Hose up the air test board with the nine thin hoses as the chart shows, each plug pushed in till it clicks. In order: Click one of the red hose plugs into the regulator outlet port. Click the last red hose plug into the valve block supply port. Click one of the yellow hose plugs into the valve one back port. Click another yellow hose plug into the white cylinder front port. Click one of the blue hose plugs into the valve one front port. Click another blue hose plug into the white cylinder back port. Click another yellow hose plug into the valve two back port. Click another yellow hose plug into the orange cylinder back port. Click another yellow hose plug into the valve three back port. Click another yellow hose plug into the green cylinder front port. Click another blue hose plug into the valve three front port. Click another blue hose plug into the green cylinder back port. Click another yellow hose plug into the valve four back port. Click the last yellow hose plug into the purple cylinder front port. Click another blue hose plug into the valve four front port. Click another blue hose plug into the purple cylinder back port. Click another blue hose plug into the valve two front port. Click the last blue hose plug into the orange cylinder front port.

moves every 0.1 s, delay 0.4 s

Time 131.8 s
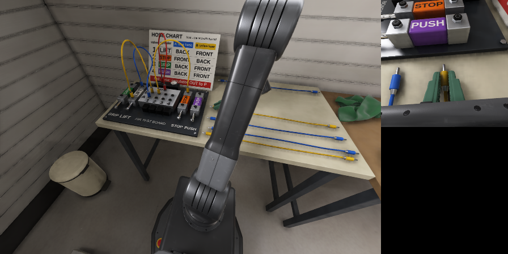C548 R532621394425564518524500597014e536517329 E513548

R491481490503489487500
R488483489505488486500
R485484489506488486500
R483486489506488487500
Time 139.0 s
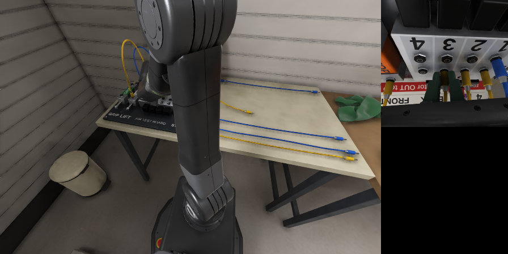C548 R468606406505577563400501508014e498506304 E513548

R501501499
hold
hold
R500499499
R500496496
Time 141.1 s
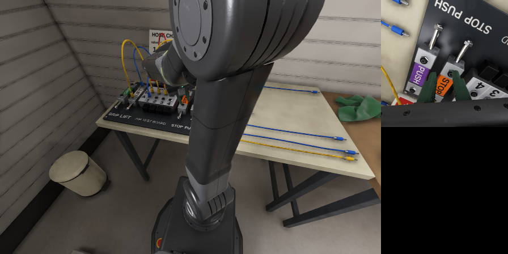C548 R498600379517597519408522469027e510503288 E513548

R550500497486490492500
R549501498486490492500
R548501499486490492500
R547500500485489492500
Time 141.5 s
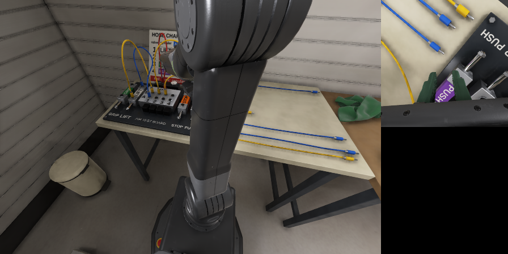C548 R519601376528596502417525450027e510503293 E513548

R545500500485489492500
R543500502486490492500
R542500504486490492500
R539501508486489492500
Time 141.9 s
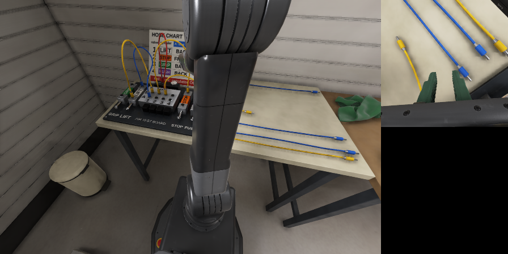C548 R540601376538591487429520432027e510505302 E513548

R535503514486489491500
R526507519487490490500
R517512522488490489500
R511516518490491490500
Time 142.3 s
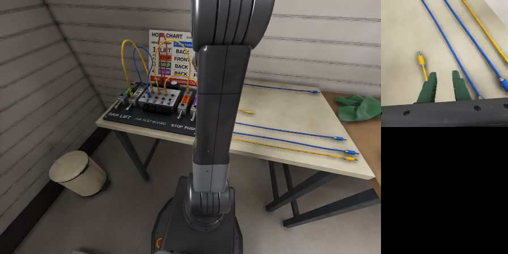C548 R557601378551583475443511419027e513508314 E513548

R508518512492493491500
R506515505495495494500
R504510501
R503504498
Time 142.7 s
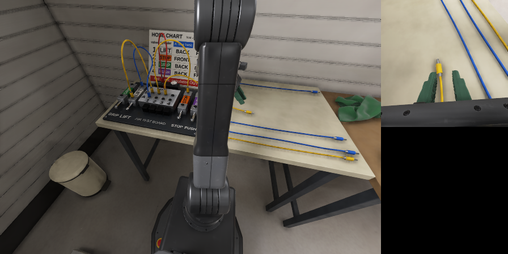C548 R566606386566569469456502410027e513514330 E513548

hold
hold
hold
hold
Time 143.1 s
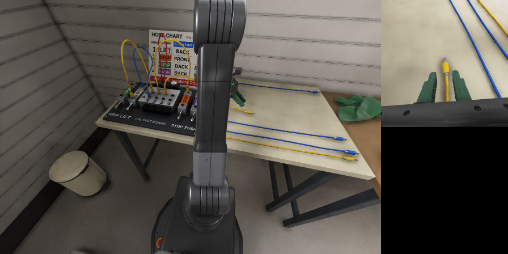C548 R568611387570564469460500408027e513517335 E513548

hold
R499499499
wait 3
R506504495
R513509492500499500500
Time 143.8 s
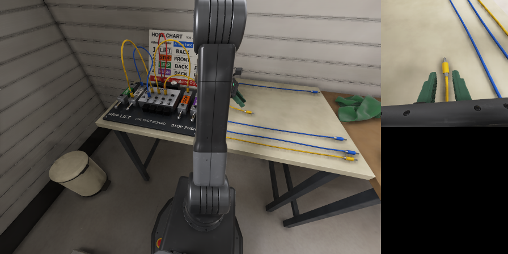C548 R568611387570564469460500408027e514517335 E513548

R517512491
R517513490500499500500
R512513493
R506511496
R503509498
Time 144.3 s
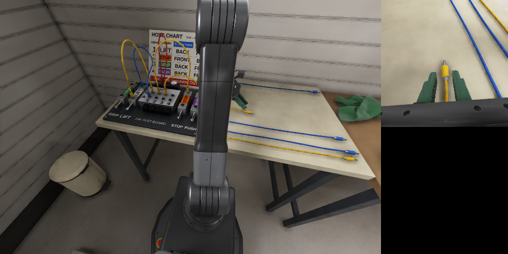C548 R571614385571564470461500408027e515517335 E513548

R502506498
R501503498
hold
hold
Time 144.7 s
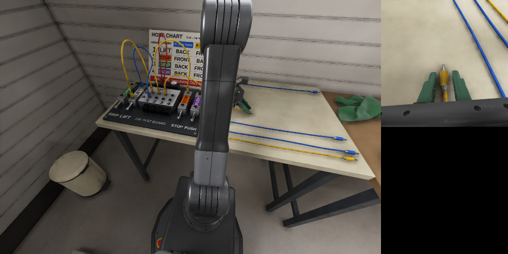C548 R576620383571564470462499408027e518518338 E513548

R500499499500500500474
hold
hold
hold
hold
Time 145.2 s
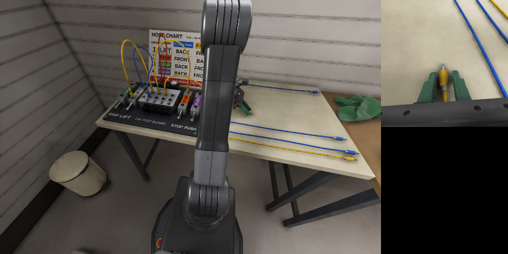C548 R576621383571564470462499408027e518519338 E513548

hold
hold
hold
R500494499
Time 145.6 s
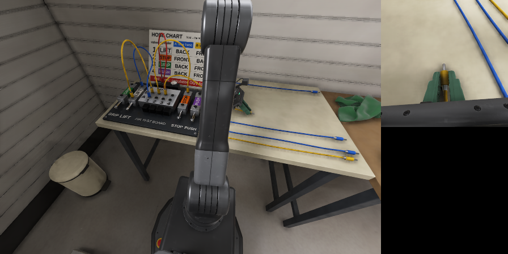C548 R576621383571564470462499408014e518519338 E513548

R498487499501501501500
R489478498504503503500
R479472498506505506500
R467472497509507508500
R458475495511508510500
R452478494512509510500
R450481494512510509500
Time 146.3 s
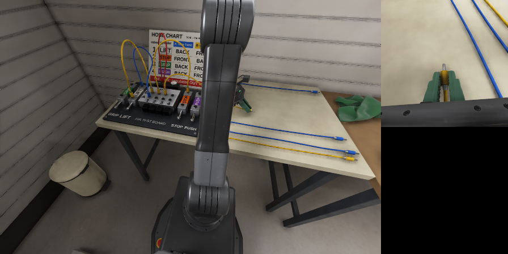C548 R573614382568567471459502409014e516514330 E513548

R450484495512511509500
R449487494513511509500
R448489494513511508500
R448490494513511507500
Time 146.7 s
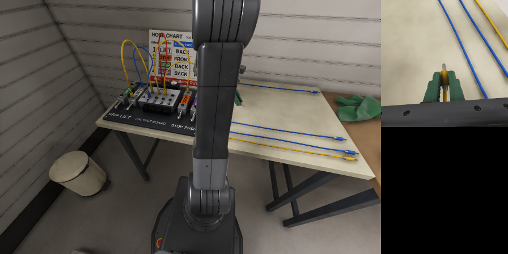C548 R554603381554580476447511416014e511508316 E513548

R448492494513512506500
R448494494513512506500
R448496494512512506500
R448497494512513505500
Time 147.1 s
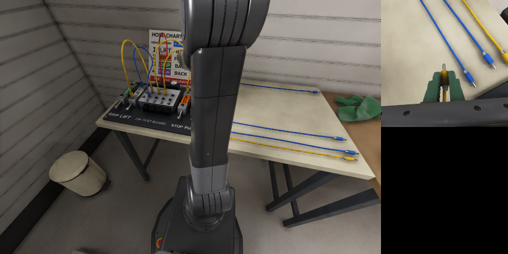C548 R532598379541590485433519429014e508505303 E513548

R447499495512513505500
R447500495512513505500
R447501496512513505500
R447502497512514505500
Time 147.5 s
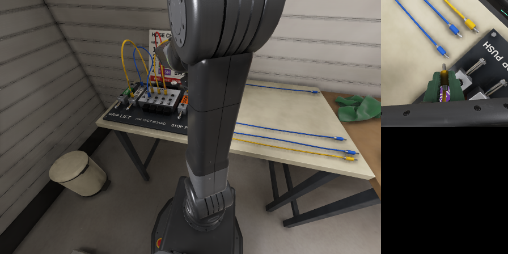C548 R511595377533594495421525444014e507504296 E513548

R447503497512514505500
R447503498512513505500
R447503500511513505500
R447503502511514505500
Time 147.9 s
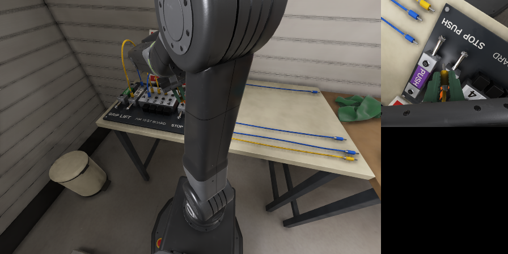C548 R488595375528596507410529466014e506504293 E513548

R447504503512514505500
R447503505512514505500
R448502508512513505500
R449502511512513504500
